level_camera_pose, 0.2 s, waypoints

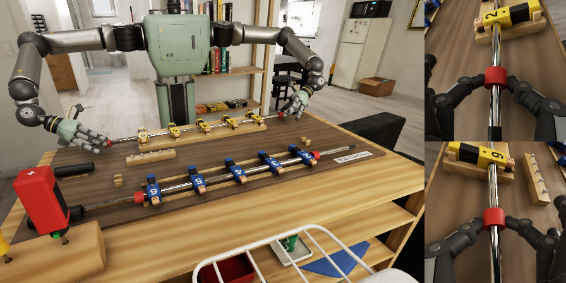R -391 376 701, 86 51 9, 31 -37 -87, 22, tips 0 -22 144, 23 78 145, 0 18 146, -23 78 145. L 313 377 953, -74 50 -45, -29 37 88, 22, tips 0 21 144, 23 -78 145, 0 -19 146, -23 -87 141. Base. Camera 424, -1 47 88, 100 2 0
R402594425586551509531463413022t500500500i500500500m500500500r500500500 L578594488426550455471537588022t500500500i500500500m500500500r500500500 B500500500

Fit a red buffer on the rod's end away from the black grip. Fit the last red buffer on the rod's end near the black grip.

R412594430586550510532463413008t500507497i500501500m500487496 L568594483426550455471537588008t500491497m500514495r500498500
